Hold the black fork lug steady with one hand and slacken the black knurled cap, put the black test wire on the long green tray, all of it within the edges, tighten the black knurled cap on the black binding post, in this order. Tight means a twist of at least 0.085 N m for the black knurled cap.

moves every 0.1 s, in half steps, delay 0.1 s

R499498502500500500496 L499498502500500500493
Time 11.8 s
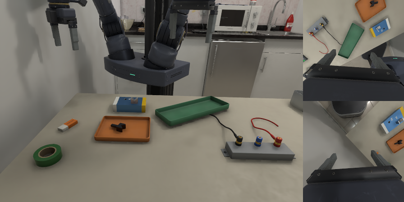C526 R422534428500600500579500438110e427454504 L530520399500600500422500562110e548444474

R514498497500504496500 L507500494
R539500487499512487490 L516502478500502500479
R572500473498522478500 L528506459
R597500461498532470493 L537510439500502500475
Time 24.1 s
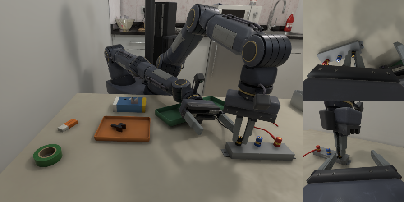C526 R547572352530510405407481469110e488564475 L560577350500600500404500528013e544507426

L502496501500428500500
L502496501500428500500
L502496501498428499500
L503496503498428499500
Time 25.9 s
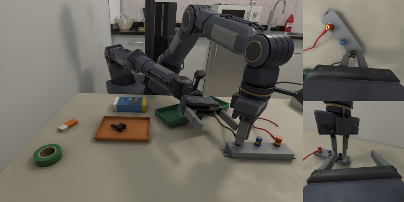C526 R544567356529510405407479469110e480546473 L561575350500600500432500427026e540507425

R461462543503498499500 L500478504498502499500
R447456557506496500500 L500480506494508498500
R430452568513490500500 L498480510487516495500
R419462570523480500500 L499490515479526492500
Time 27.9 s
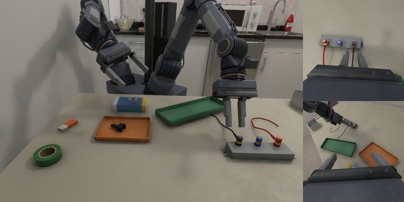C526 R489551396571558461442518421110e431499494 L560573360499581442400500502026e546486461

hold
R499498504 L500508496500500500494
L499518491
L499522487
L499518487
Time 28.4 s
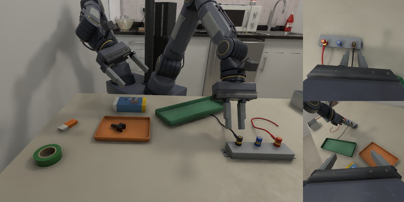C526 R489551396571558461442518421110e431499494 L560576358499582442400500502026e546487457

L499514491
L500508496
L500502500
L499500502
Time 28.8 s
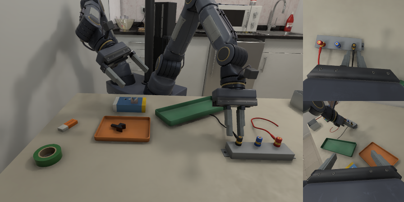C526 R489551396571558461442518421110e431499494 L560578356499582442400500502020e546488455

hold
L499498502500500500480
hold
hold
hold
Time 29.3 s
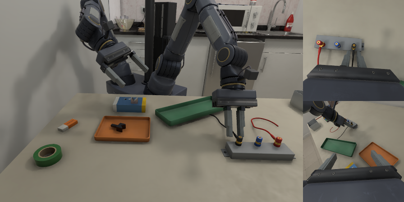C526 R489551396571558461442518421110e431499494 L560579356499582442400500502008e546488455

hold
hold
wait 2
L499498508
L499498515
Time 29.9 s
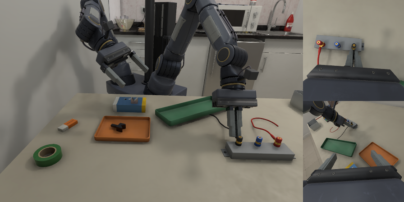C526 R489551396571558461442518421110e431499494 L560579357499582442400500502004e546488455

L499498521
L499490525
L497450531
L494406538
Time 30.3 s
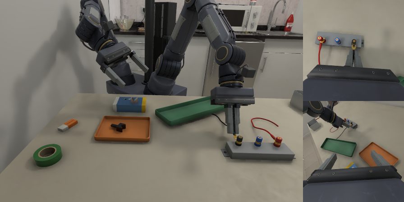C526 R489551396571558461442518421110e431499494 L560572362499581442400500502004e546486461

L491394559
L491406578500504500500
L490424592500512500500
L488430596502520501500
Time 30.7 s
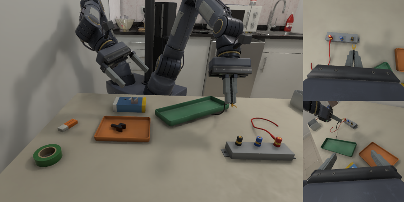C526 R489551396571558461442518421110e431499494 L558556376497581442400500505004e546482483

L491420571505532498500
L495402543510542497500
L495392519511548498500
L494394511512552496500
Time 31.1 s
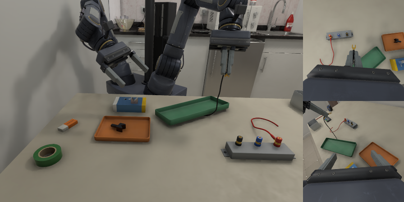C526 R489551396571558461442518421110e431499494 L557537386484584449405501531004e548483493

L487414512510554495500
L479446518508554495500
L470484523507554494500
L462512527507554494500
